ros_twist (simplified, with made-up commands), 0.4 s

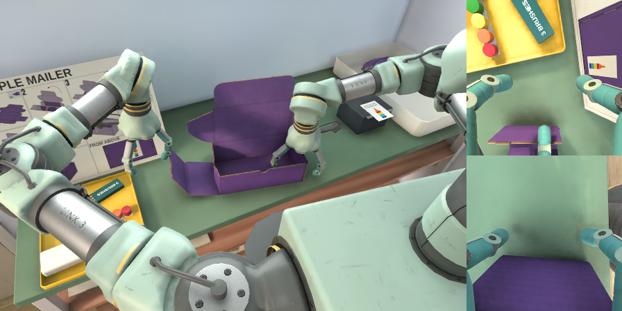R 466 -109 22, 9 -12 -99, -85 51 -14, 106, tips 0 -55 147, 48 28 147, -64 35 143. L 518 316 102, 0 12 -99, 89 45 6, 85, tips 0 50 147, 44 -25 147, -44 -25 147. Base. Camera -54 230 665, 67 -18 -73, -26 -97 0

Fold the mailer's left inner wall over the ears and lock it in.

right_twist: {linear: {x: 0.000, y: 0.000, z: 0.000}, angular: {x: 0.00, y: 0.00, z: 0.00}}
right_gripper: {position: 0.096}
right_thumb: {thumb_x: 0.000, thumb_y: 0.000, thumb_z: 0.000}
right_index: {index_x: 0.000, index_y: 0.000, index_z: 0.000}
right_middle: {middle_x: 0.038, middle_y: -0.014, middle_z: 0.016}
left_twist: {linear: {x: -0.001, y: 0.001, z: -0.001}, angular: {x: 0.00, y: 0.00, z: 0.00}}
left_gripper: {position: 0.086}
left_thumb: {thumb_x: 0.000, thumb_y: 0.000, thumb_z: 0.000}
left_index: {index_x: 0.000, index_y: 0.000, index_z: 0.000}
left_middle: {middle_x: 0.000, middle_y: 0.000, middle_z: 0.000}
cmd_vel: {linear: {x: 0.000, y: 0.001}, angular: {z: 0.002}}
